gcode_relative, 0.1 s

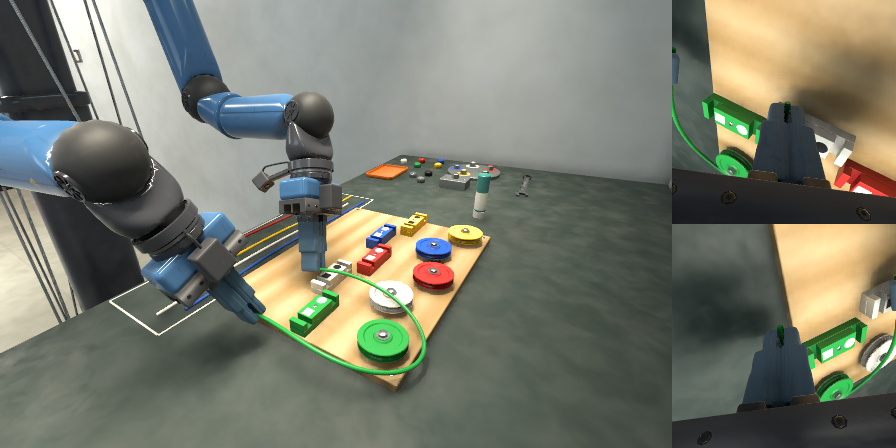R 611 -38 47, 24 39 -89, -6 92 39, 4. L 605 88 48, 28 -36 -89, -6 92 -39, 4. Camera 920 -237 319, -58 70 -42, 78 62 -4

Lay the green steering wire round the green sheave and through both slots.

T1 G91 G1 X-4.1 Y-0.7 Z0.6 A0.0 B0.0 C0.0 S0.4
T2 G91 G1 X-4.7 Y0.2 Z-0.4 A0.0 B0.0 C0.0 S0.0
